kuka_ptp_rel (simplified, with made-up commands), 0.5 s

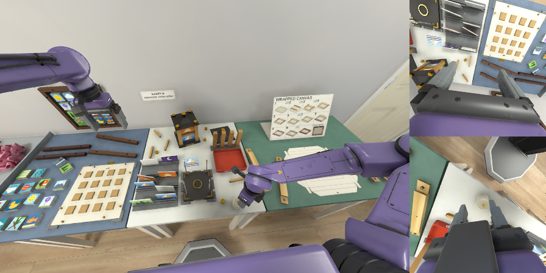R joints 121 57 35 142 58 70 18, 304 -203 87, 0 0 -100, -68 73 0, 52. L joints 153 25 16 85 -4 -88 39, 540 299 352, 0 0 -100, 0 100 0, 94. Torso joints 786. Base. Camera 128 -10 701, 67 -8 -74, -11 -99 0

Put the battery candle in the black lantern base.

R: PTP_REL {A1 -8.50, A2 -8.94, A3 0.60, A4 -4.72, A5 -4.28, A6 -6.17, A7 -3.30}
L: PTP_REL {A1 0.22, A2 -0.05, A3 0.00, A4 0.25, A5 -0.02, A6 0.06, A7 0.12}
